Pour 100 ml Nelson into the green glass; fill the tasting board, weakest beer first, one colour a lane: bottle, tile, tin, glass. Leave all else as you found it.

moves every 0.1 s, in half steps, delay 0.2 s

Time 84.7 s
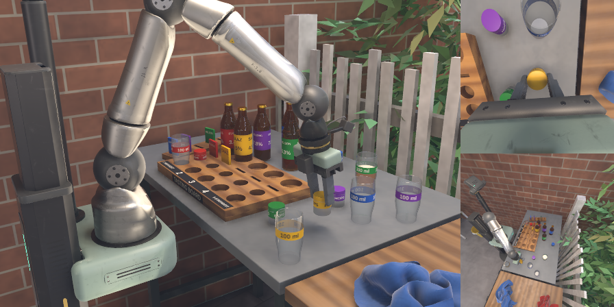C518 R545613497516598508549499413040e465502503

R440482590
R439488590
R439492590
R437496589
R437500589
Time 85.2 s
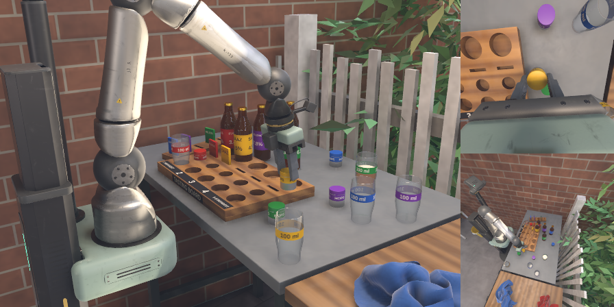C518 R528608521516598508549499413040e447498504

R437502589
R437504589
R437504589
R437506589
R437508589
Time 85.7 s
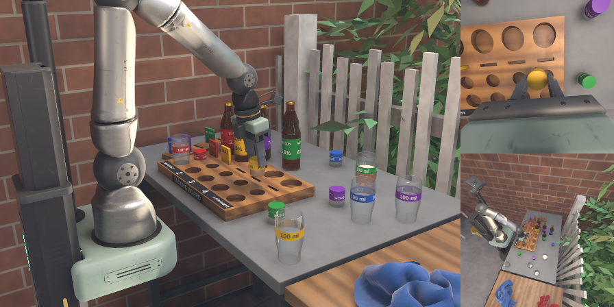C518 R510608546516598508549499413040e439497504

R437508589
R437508589
R439508590
R440510590
R443510585
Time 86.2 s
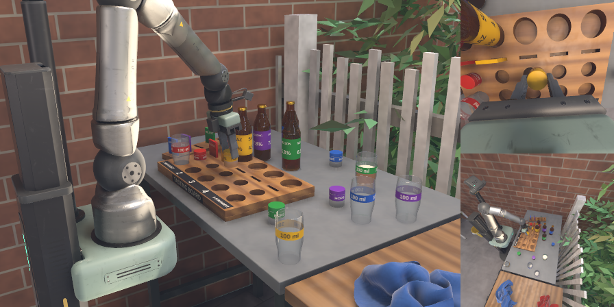C518 R493610571516598508549499413040e439497509

R452512571
R465514555
R481518531
R494520510
R500514500
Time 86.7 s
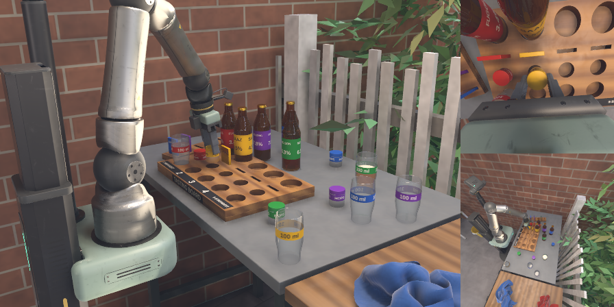C518 R481613589515598508549499413040e443499519

hold
hold
hold
hold
R500502500499500502500
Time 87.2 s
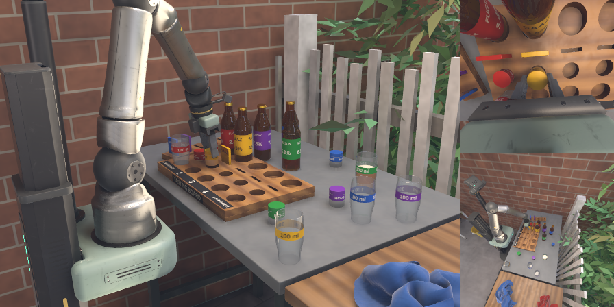C518 R480616590515598508549500413040e445500522

R503504499
R503508499499500502500
R501510498
R500510500
R500508500
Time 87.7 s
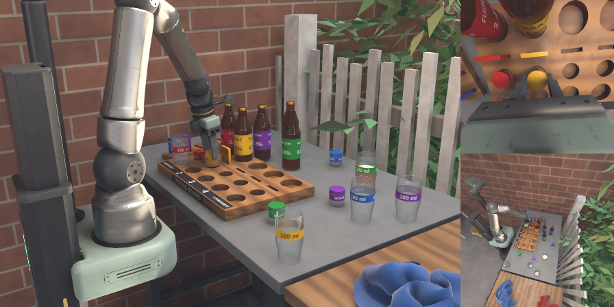C518 R480617590514599508549500413040e446500522

R500508500
R500510500
R500510500
R500510500
R500510500
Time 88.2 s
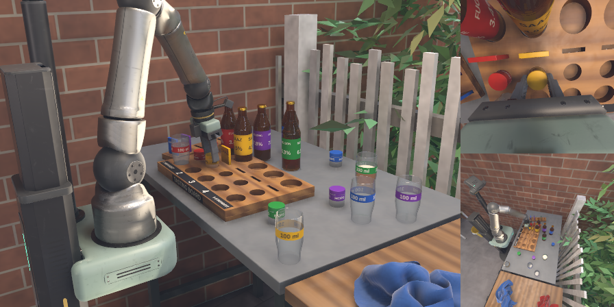C518 R480620590514599508549500413040e447500524

R500510500
R500506500
hold
hold
R500502500500500500511
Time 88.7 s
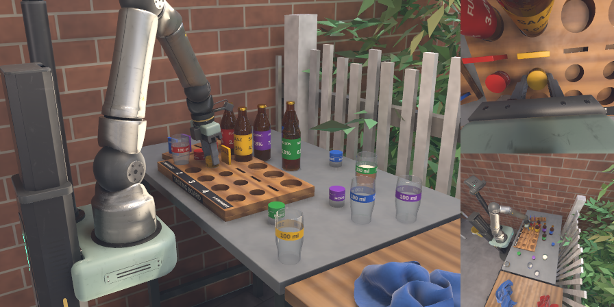C518 R480622590514599508549500413040e448501525

hold
R500500500
hold
hold
hold
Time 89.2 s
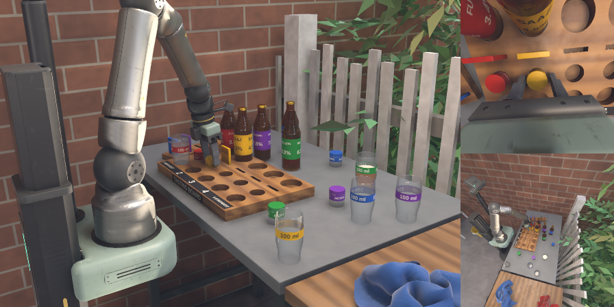C518 R480622590514599508549500413051e448501525

R500490500
R500474500
R502466494
R507468483
R514470458
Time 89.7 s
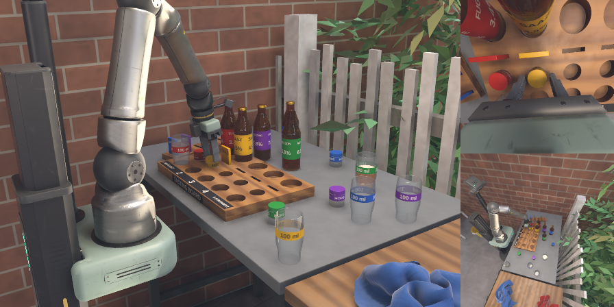C518 R480618590514599508549500413051e447500524

R523472427499498502500
R529474406
R534474399497498503500
R534476397497498503500
R534478397497496503500
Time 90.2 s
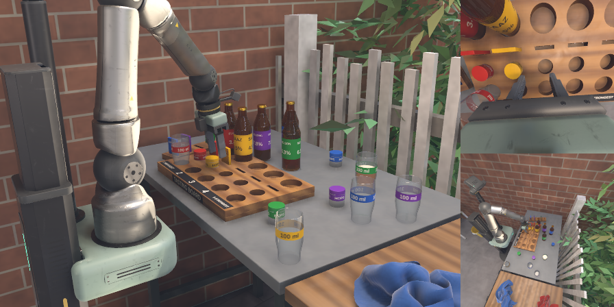C518 R486610573513599508550500414051e439497511

R534478397496496505505
R536480398496496505500
R536480398497496503509
R537482396497496503500
R537484396496496505506
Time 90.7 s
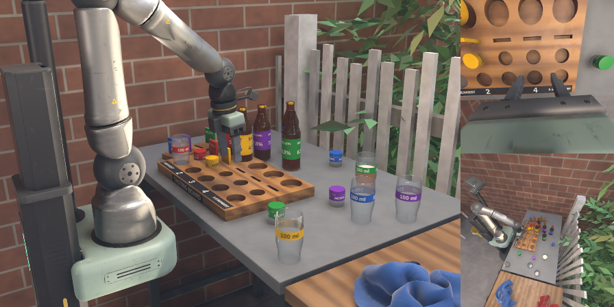C518 R495605547509599506553500415056e429496499

R539484397496496505500
R539484397497496503506
R539486397497496503500
R539488397494496504500
R540490395494498504500
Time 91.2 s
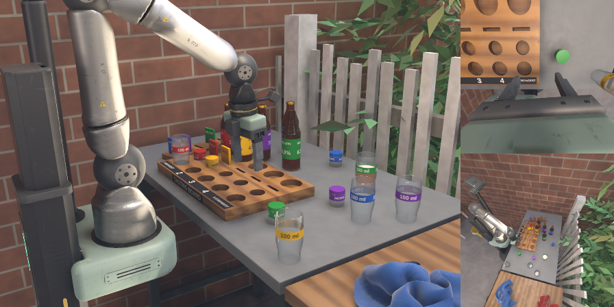C518 R506599516505600504557501418073e426496495

R540492395497498503500
R540494395497496503500
R539498397495496502503
R537500396497498503500
R534502404497498501500
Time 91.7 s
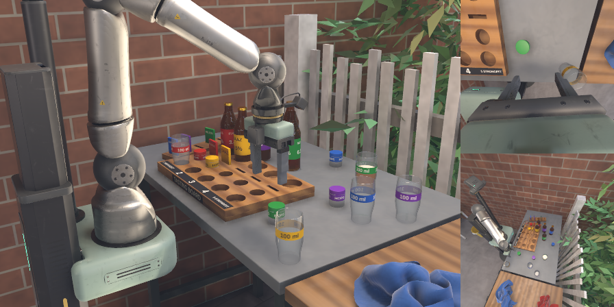C518 R516597487501600501559500420073e435496497

R530506419
R520510445
R511514472
R504512491
hold
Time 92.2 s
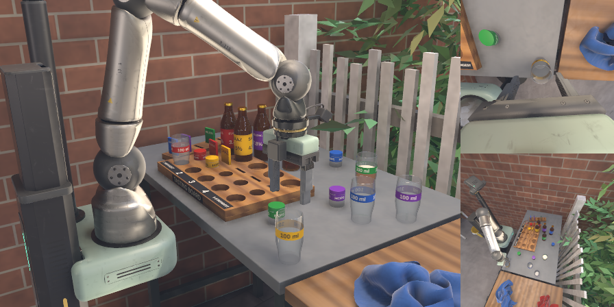C518 R524599466500600500560500420076e450498499

R500500500
hold
hold
hold
R496516494499500502500
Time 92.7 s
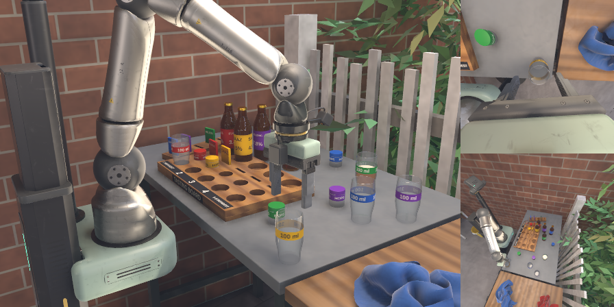C518 R524600465500600500560500420076e451498499

R494534489
R495552491
R497560497
R499556497
R498546499
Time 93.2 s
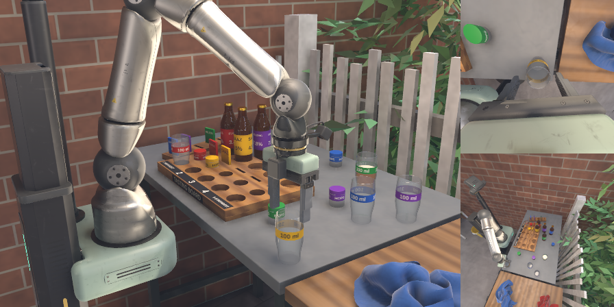C518 R523608464499600500560500420076e456499499

R500536500
R500528500
R500514500
hold
R500500500
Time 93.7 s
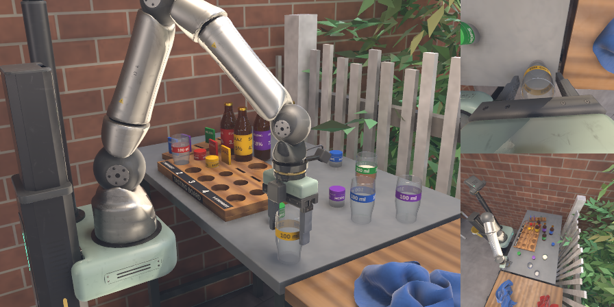C518 R523619464499600500560500420076e464502500

R500500500500500500475
hold
hold
hold
hold
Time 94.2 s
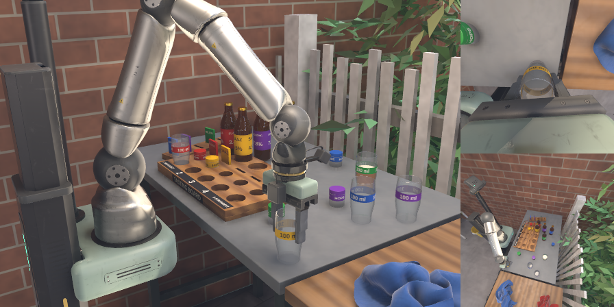C518 R523619464500600500560500420055e464502499

hold
R499490502
R496480509
R483472532
R467470556500498500500
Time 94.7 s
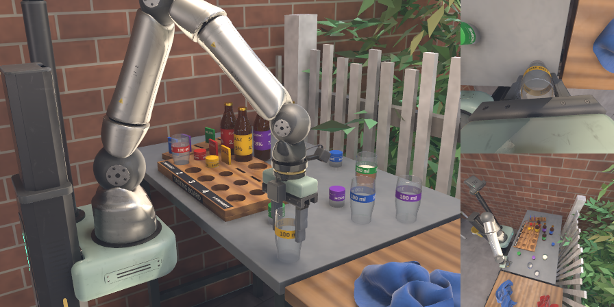C518 R523618464499600500560500420055e463502500

R457470575502496501500
R454472587502494501500
R452474593500490500500
R452476593500490500500
R456480594502490501500
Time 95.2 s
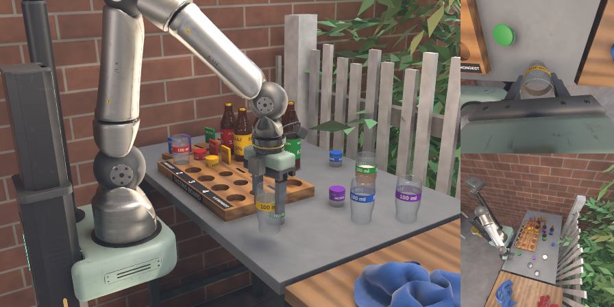C518 R513610483500600500563500422055e445497499

R457482597502488501500
R457484597501488503500
R457486597501488503500
R457490597502488501500
R457492597502490501500
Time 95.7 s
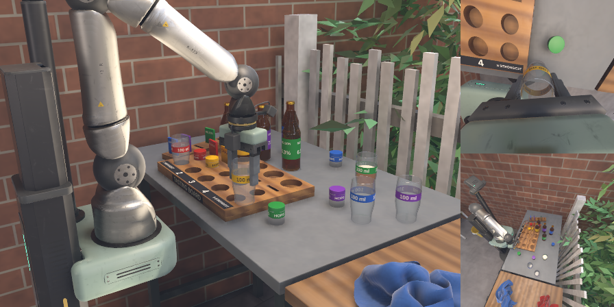C518 R502605506500600499570500429055e427496495

R455496598502490501500
R455500598502488501500
R453502597502488501500
R455504598502488501500
R453504597502488501500
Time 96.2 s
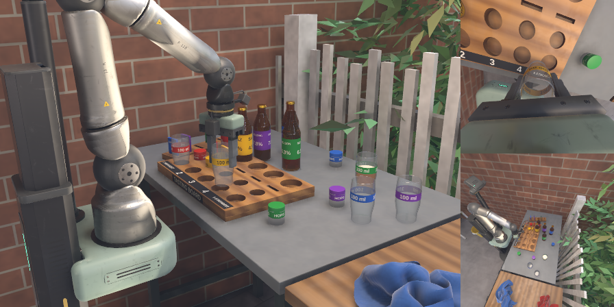C518 R488604535500600500578500438055e423497494

R453504597502490501500
R453506597501490503500
R455506598501490503500
R455506598502492501500
R457506593502494501500
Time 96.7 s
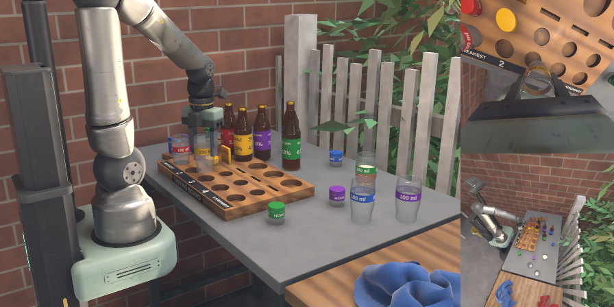C518 R476605559500600500584500445055e429496500

R466506575
R476510555500498500500
R486516531
R496520511
R499514502
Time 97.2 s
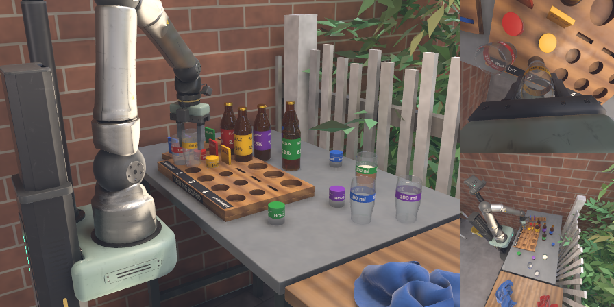C518 R465607581500600499586500450055e437497512

hold
hold
hold
hold
R503502499
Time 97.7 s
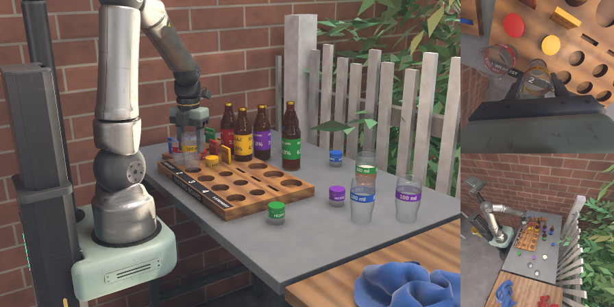C518 R465610582500600500586500450055e439497514

R503506499
R503508499
R502508501
R500510500
R500510500
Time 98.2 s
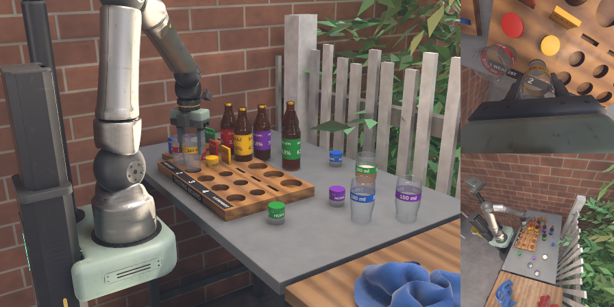C518 R466611582500600500586500450055e439498515

R500508500
R500508500
R500510500
R500510500
R500510500
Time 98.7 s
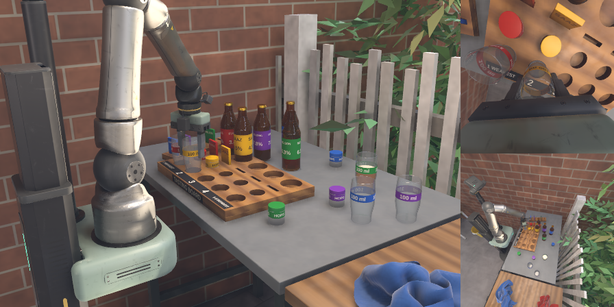C518 R466614582500600500586500449055e440498516

R500510500
R500506500
R500502500
hold
hold
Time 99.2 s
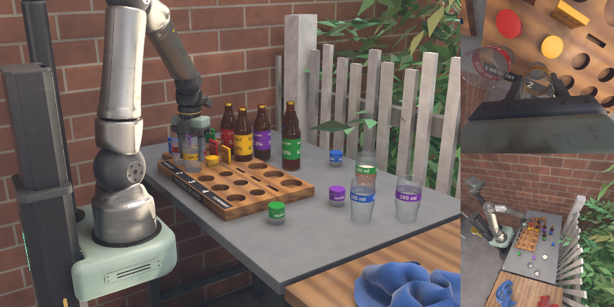C518 R466616582500600500586500450055e442498518

R500500500500500500511
hold
hold
hold
hold
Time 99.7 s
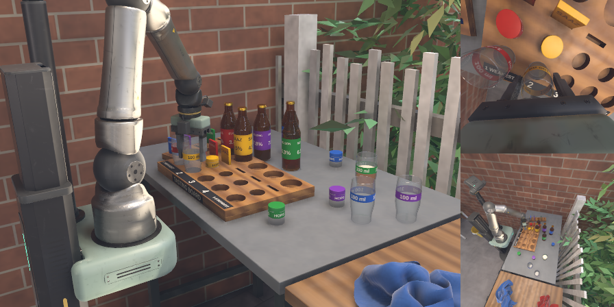C518 R466616582500600500586500450066e442498518

hold
R500490500
R500474500
R500454500
R500436500
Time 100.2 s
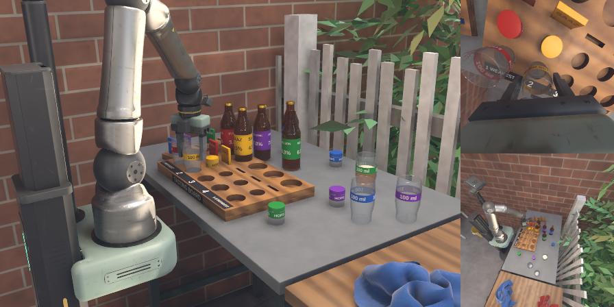C518 R466615582500600500586500450066e441498517

R506434502
R517444507
R535448516503504499500
R557444525503508497500
R570442534506510496500
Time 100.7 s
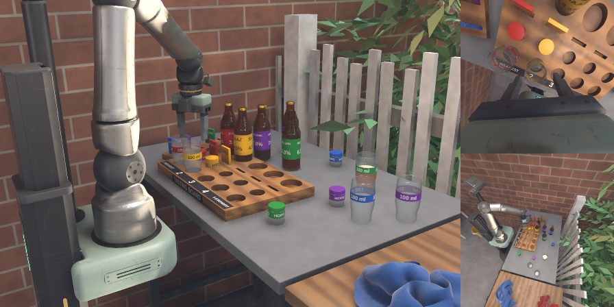C518 R467600583500600500586500450066e436497510

R576444541509514495500
R577448546509518493497
R578454553509520493500
R578460559510518491495
R580468560510518491500
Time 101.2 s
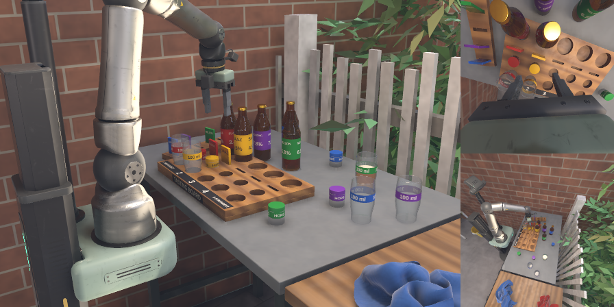C518 R488583594505600507579500438063e441498514

R581476562510520491495
R582484565510520491500
R582490565509518488495
R584496564509518488500
R588500561509518488500
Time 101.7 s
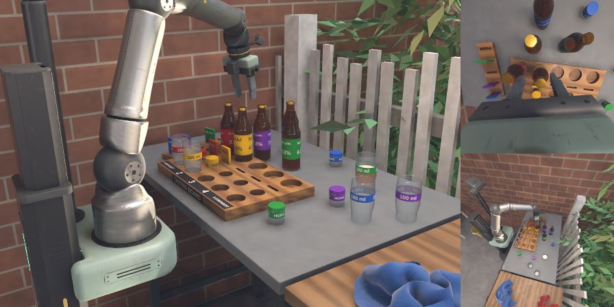C518 R508576609513598513567501426053e453502526

R589504557509518488500
R588504554506518490500
R588504554506514491500
R578504548505508493500
R561504537503504497500
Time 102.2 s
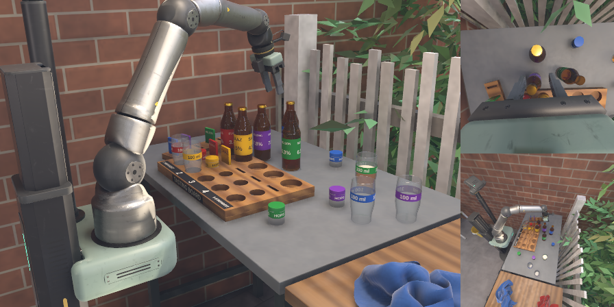C518 R535576627526595516552500415048e466513542

R540508524501502498500
R522514511
R505510504501500498500
hold
R500500500
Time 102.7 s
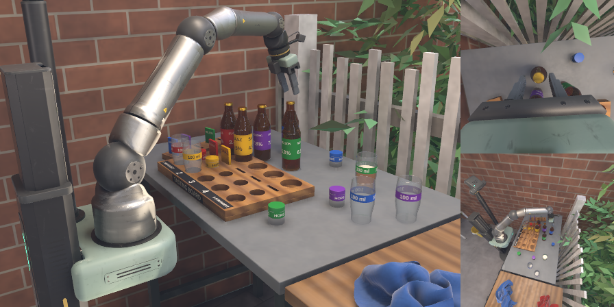C518 R547579634529594516550500413048e475525552

hold
hold
hold
R501518498
R501536498
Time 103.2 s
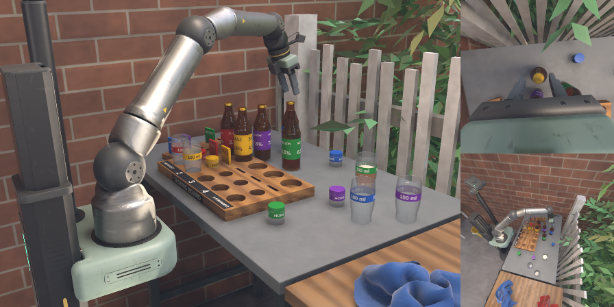C518 R547579634529594517549500413048e475524552

R501544498
R501544498
R500538500
R500530500
R498516499
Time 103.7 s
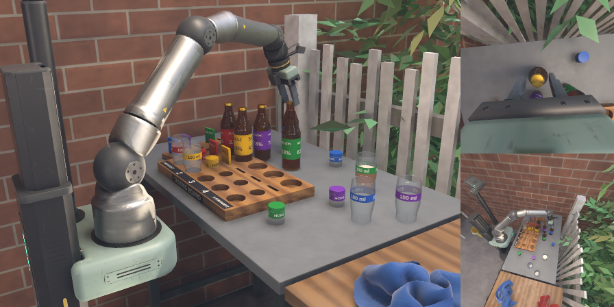C518 R547589634529594517550500413048e475524552

hold
hold
R499498502500500500472
hold
R500502500
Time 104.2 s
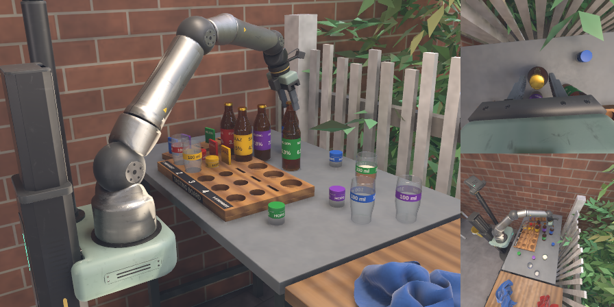C518 R547592634529594517549500413048e475525552

hold
hold
hold
R500486500
R499466497
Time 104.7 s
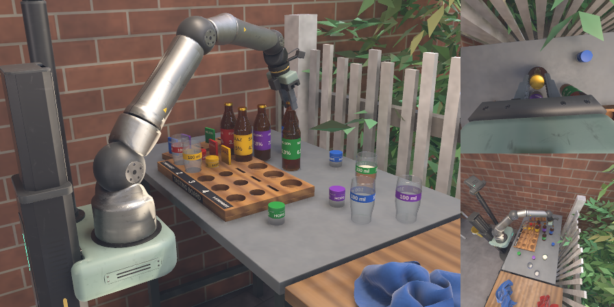C518 R547591634529594517549500413030e475525552

R495434485
R492410471
R488402459
R482408452
R477412450
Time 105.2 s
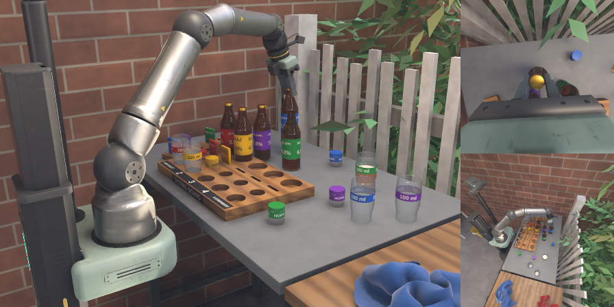C518 R545577629529594517550500413030e473521549

R471414450
R459418451
R449428450
R440450444
R436472434
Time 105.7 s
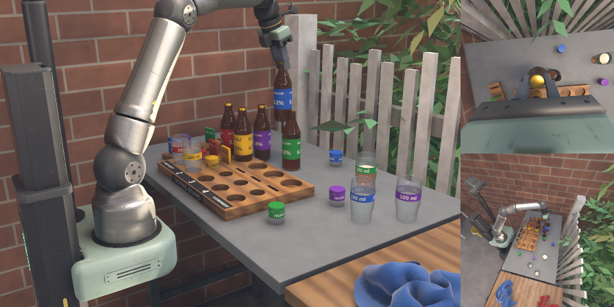C518 R537554616529594517550500413030e465510537

R443498421
R454520415
R460540422
R459556434500500500500
R466576454
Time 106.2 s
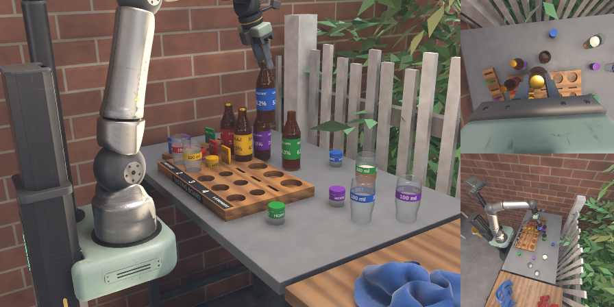C518 R522553596530594517549500413030e448499518

R477588471
R488588487
R494576493
R496556499
R497536501
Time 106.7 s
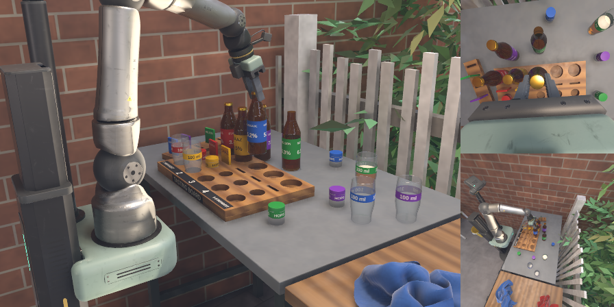C518 R516575586530594517549500413030e440497510

R498514499
hold
hold
R500498500
hold
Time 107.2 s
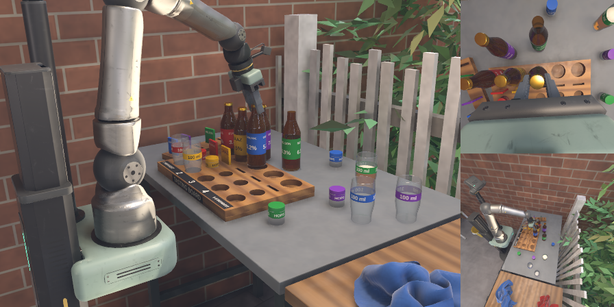C518 R515582586530594517550500413030e442497512

hold
hold
R500498500
R502500501
R504500501
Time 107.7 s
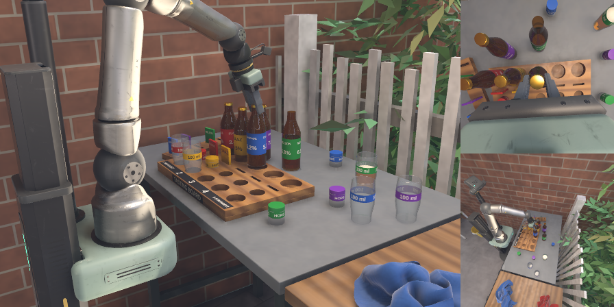C518 R515582586530594517549500413030e442497512

R504502501
R502504501
R500506500
R500506500
R500506500
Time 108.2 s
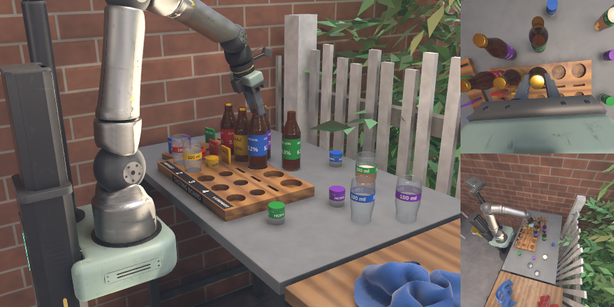C518 R516584587530594517549500413030e443498513

R500508500
R499508497
R498506499
R500506500
R500506500
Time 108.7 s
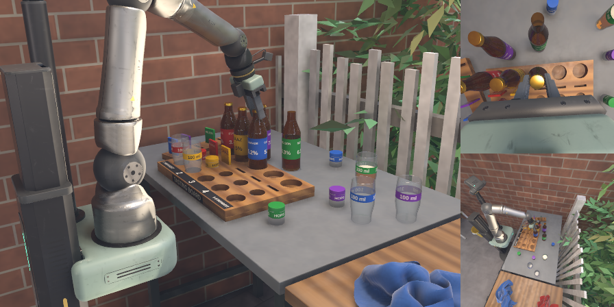C518 R516587587529594517549500413030e443498513

R500506500
R498504499
hold
hold
R500500500
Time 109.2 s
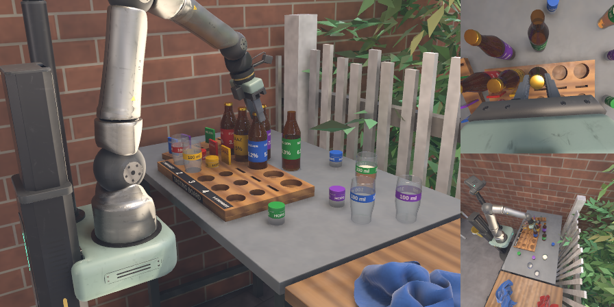C518 R516588587530594517549500413030e444498514

hold
R500502500500500500510
R500502500500500500509
hold
hold
